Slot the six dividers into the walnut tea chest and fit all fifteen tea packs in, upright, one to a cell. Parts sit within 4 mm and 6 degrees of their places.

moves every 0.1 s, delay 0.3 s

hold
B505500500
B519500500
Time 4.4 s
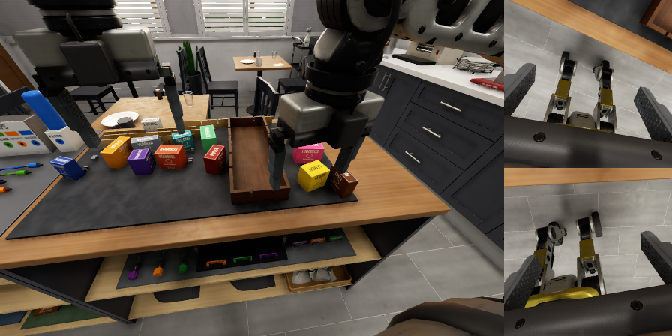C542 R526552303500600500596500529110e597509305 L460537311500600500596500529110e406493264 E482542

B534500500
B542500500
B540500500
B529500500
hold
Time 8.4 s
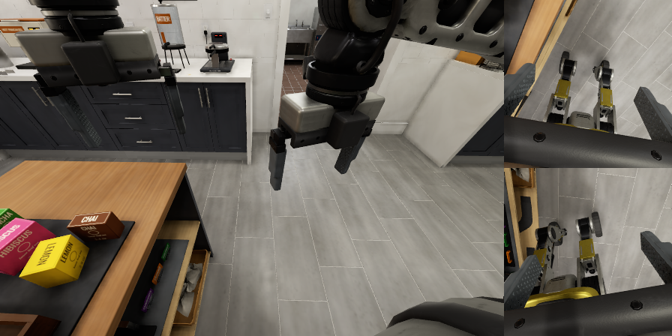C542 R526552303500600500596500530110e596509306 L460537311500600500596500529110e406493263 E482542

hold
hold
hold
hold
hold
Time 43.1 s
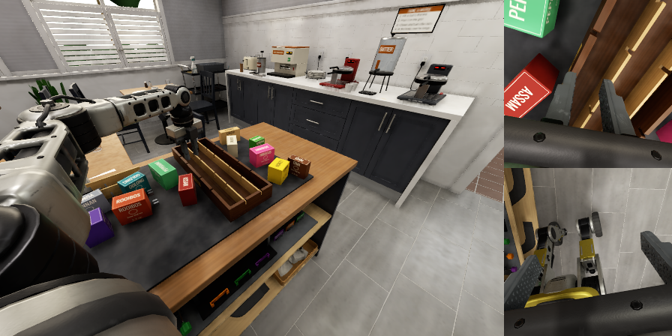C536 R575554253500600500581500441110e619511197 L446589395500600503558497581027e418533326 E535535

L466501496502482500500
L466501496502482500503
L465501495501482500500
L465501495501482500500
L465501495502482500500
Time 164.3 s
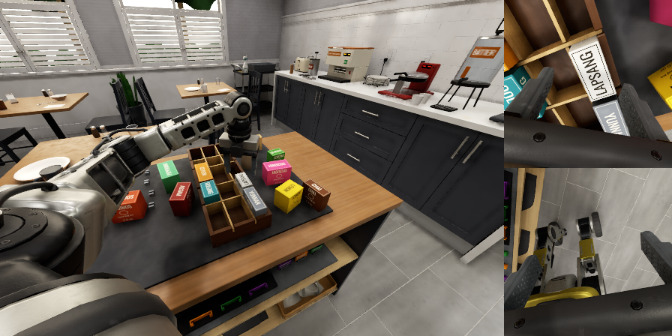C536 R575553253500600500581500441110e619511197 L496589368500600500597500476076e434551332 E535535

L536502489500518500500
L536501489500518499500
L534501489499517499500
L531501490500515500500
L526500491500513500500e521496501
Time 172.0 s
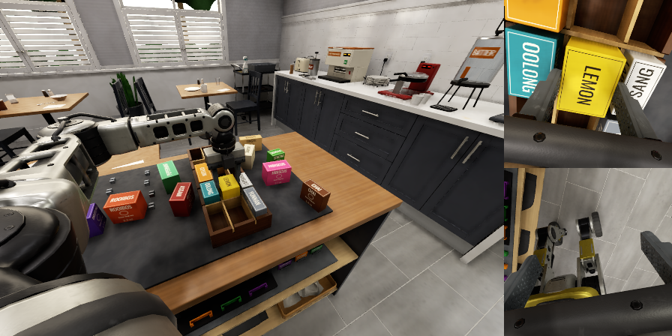C536 R574554253500600500581500441110e619511197 L484595363500600500592500538057e420541328 E535535

hold
hold
L495494498
L485483495500498500500
L472480490500494500500
L459489485500490500500
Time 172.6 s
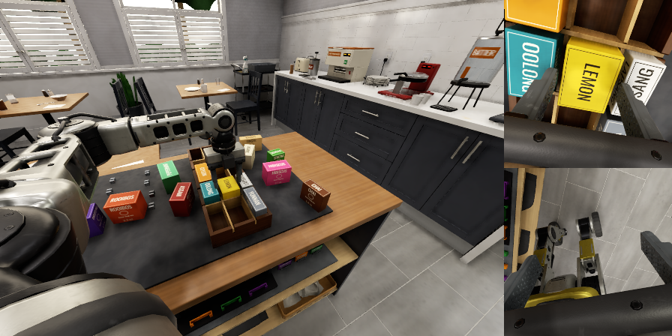C536 R574554253500600500581500441110e619511197 L484595363500600500592500538066e420541328 E535535

L451497482500488500500
L449500482500488500500
L450501482500489500500
L450501482500489500500e470490460
L450501481499489500500
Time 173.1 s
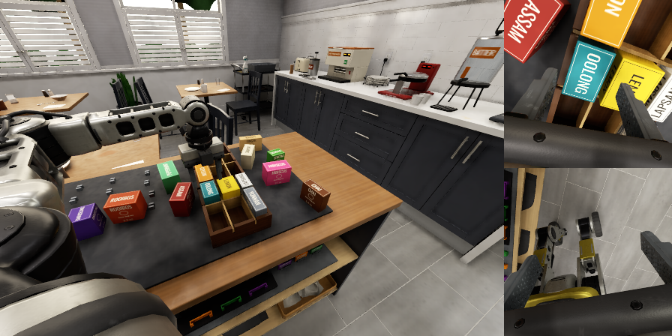C536 R575554253500600500581500441110e619511197 L466589357500600500586500550066e406536317 E535535

L450501482499489500500
L450501482500488501500
L450500482500488501500
L450500482500489500500e489493457
L449501482500489500500e492496459
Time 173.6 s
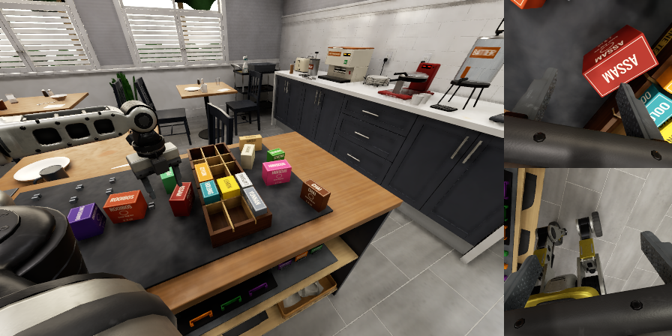C536 R575554253500600500581500441110e619511197 L439590348501600500574500567066e390529294 E535535

L450501482500489500500e495497462
L450500482499489501500
L450500482499489501500
L449501482500488500500
L449501481500488500500
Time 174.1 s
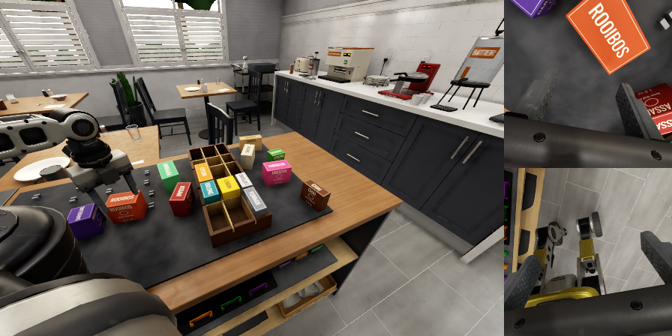C536 R575554253500600500581500441110e619511197 L411590338501600500558499582066e384526271 E535535

L450500482500489501500e501503481
L450501482500489501500e501504485
L450501482500489500500
L450501482500489500500
L450500482500488501500
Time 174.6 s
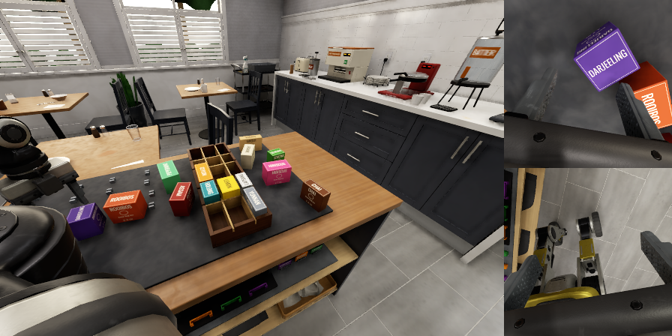C536 R574554253500600500581500441110e619511197 L383590328500600500538500592066e384524257 E535535

L450501482500488501500
L450501482500489500500
L452501483500490500500
L456500484500490501500
L464500487500492501500
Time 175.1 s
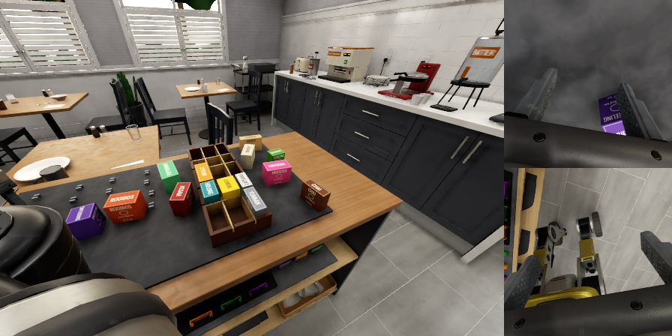C536 R574554253500600500581500441110e619511197 L355591319500600500517500599066e385525253 E535535

L473500491500494501500
L483501495499496501500
hold
L499500500500500500500
hold
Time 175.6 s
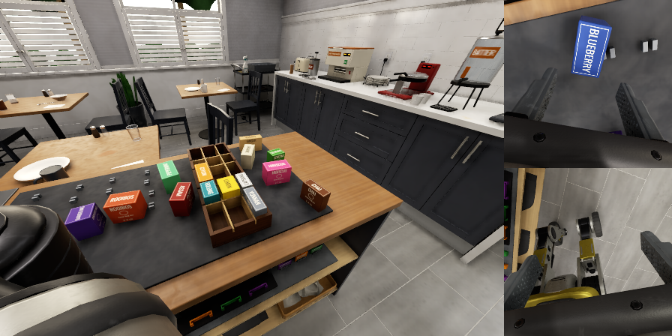C536 R575554253500600500581500441110e619511197 L334591311501600500501500600066e384528259 E535535

hold
L493512500500499500497
L487524500
L490526501
L496520500500500501497
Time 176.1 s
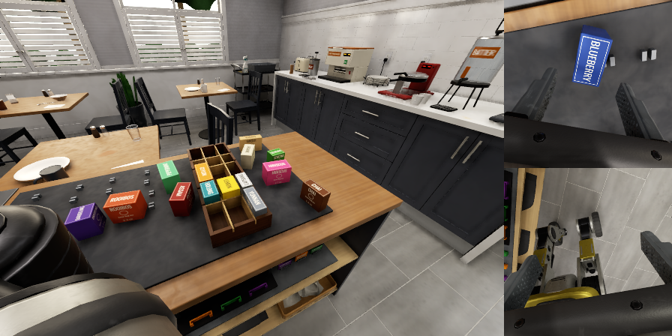C536 R575554253500600500581500441110e619511197 L332591311500600500500500600066e384529261 E535535

L500510499
L501503500500500500497
hold
L500500500500500500497
hold
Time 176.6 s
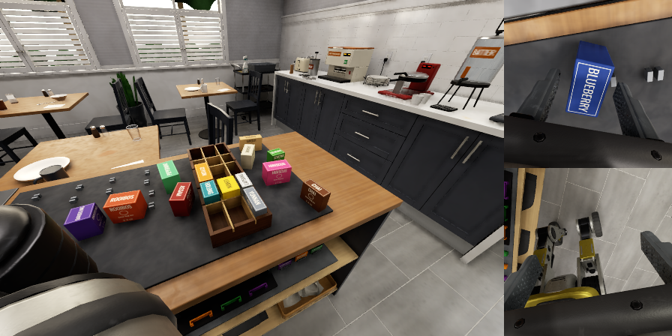C536 R574554253500600500581500441110e619511197 L328601311500600500499500600060e383535265 E535535

L500500500500500500497
hold
L500500500500500500497
hold
L500500500500500500497
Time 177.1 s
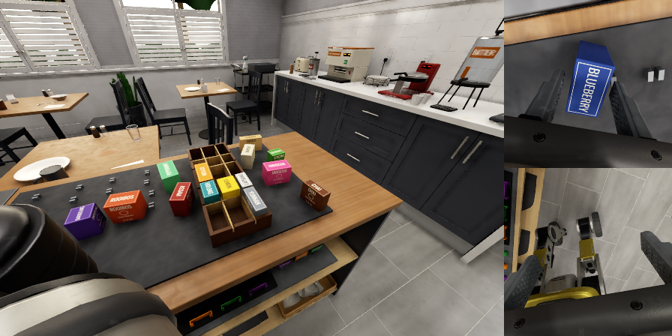C536 R574554253500600500581500441110e619511197 L328601310500600500499500600051e383535265 E535535

hold
L500500500500500500497
hold
L500500500500500500497
hold
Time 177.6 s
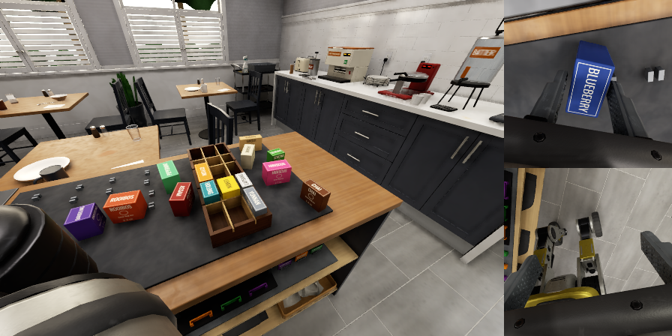C536 R574554253500600500581500441110e619511197 L328602311500600500499500600045e383535265 E535535

L500500500500500500497
hold
L500500500500500500497
hold
L500497500
